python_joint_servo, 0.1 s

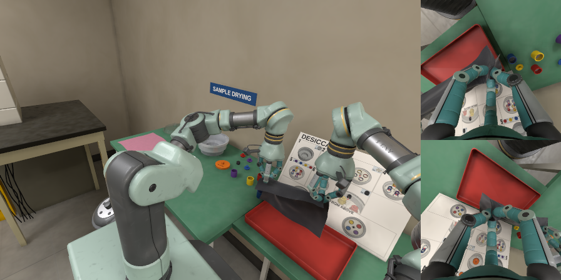R joints 117 17 -89 74 -115 132 102, 523 -80 215, 0 0 -100, 0 100 0, 4, tips 0 -2 147, 12 8 142, -11 9 148. L joints 111 24 -87 81 -120 130 102, 532 117 169, 0 0 -100, 0 100 0, 4, tips 0 5 148, 11 -6 148, -11 -6 147. Torso joints 246. Base. Camera -37 -210 616, 60 67 -44, 76 -65 3
right.servo_j([2.041, 0.292, -1.562, 1.294, -2.015, 2.300, 1.786])
right.gripper.move(0.004)
right.move_thumb(0.000, -0.002, 0.147)
right.move_index(0.012, 0.008, 0.142)
right.move_middle(-0.011, 0.009, 0.148)
left.servo_j([1.931, 0.419, -1.522, 1.412, -2.096, 2.269, 1.786])
left.gripper.move(0.004)
left.move_thumb(0.000, 0.005, 0.148)
left.move_index(0.011, -0.006, 0.148)
left.move_middle(-0.011, -0.006, 0.147)
torso.move(0.246)
base.move(0.000, 0.000, 0.000)

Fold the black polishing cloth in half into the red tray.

right.servo_j([2.039, 0.304, -1.563, 1.297, -2.015, 2.298, 1.779])
right.gripper.move(0.005)
right.move_thumb(0.000, 0.012, 0.139)
right.move_index(0.010, 0.006, 0.141)
right.move_middle(0.007, -0.004, 0.138)
left.servo_j([1.932, 0.406, -1.525, 1.401, -2.097, 2.270, 1.787])
left.gripper.move(0.000)
left.move_thumb(0.000, -0.011, 0.140)
left.move_index(-0.005, 0.003, 0.138)
left.move_middle(0.005, 0.003, 0.138)
base.move(-0.014, 0.049, 0.000)
